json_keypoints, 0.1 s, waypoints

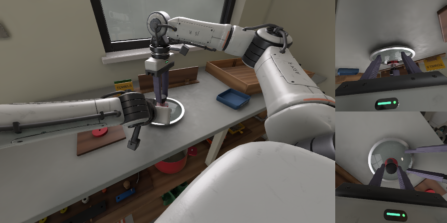R 486 -353 84, 0 0 -100, -31 95 0, 43. L 440 -293 37, 43 -58 -69, 81 59 0, 70. Camera 132 -57 377, 57 -53 -63, -68 -73 0
{"right": {"points": [485.6, -352.7, 203.8, 495.7, -383.1, 83.9, 475.9, -323.0, 83.6]}, "left": {"points": [389.2, -223.3, 119.9, 476.7, -266.5, 36.8, 404.2, -319.7, 36.8]}}

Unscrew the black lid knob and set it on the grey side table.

{"right": {"points": [487.4, -354.9, 204.9, 497.4, -388.4, 84.8, 476.1, -320.8, 85.0]}, "left": {"points": [390.4, -223.2, 111.2, 476.4, -265.3, 26.0, 403.8, -318.5, 26.5]}}
